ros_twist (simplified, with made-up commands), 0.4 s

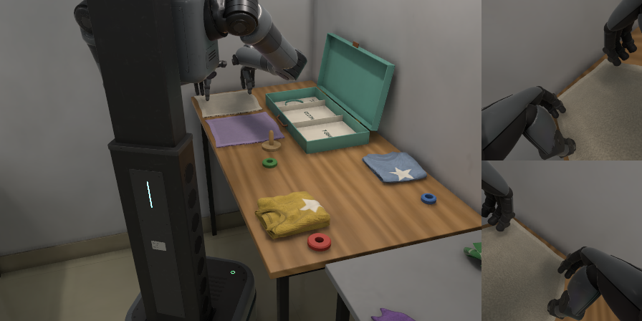R 651 -68 60, 0 0 -100, 88 48 0, 52, tips 17 12 123, 27 81 125, 6 81 124, -16 82 121. L 558 91 56, 0 0 -100, -88 -47 0, 51, tips 17 -13 123, 27 -81 125, 6 -81 125, -16 -81 121. Base. Camera -1123 -586 725, 83 27 -48, 28 -96 -5

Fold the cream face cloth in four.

right_twist: {linear: {x: -0.003, y: 0.001, z: -0.009}, angular: {x: 0.00, y: 0.00, z: 0.00}}
right_gripper: {position: 0.053}
right_thumb: {thumb_x: 0.000, thumb_y: 0.000, thumb_z: 0.000}
right_index: {index_x: 0.000, index_y: 0.000, index_z: 0.000}
right_middle: {middle_x: 0.000, middle_y: 0.000, middle_z: 0.000}
right_ring: {ring_x: 0.000, ring_y: 0.000, ring_z: 0.000}
left_twist: {linear: {x: 0.004, y: 0.001, z: -0.009}, angular: {x: 0.00, y: 0.00, z: 0.00}}
left_gripper: {position: 0.051}
left_thumb: {thumb_x: 0.000, thumb_y: 0.000, thumb_z: 0.000}
left_index: {index_x: 0.000, index_y: 0.000, index_z: 0.000}
left_middle: {middle_x: 0.000, middle_y: 0.000, middle_z: 0.000}
left_ring: {ring_x: 0.000, ring_y: 0.000, ring_z: 0.000}
cmd_vel: {linear: {x: 0.000, y: 0.000}, angular: {z: 0.000}}
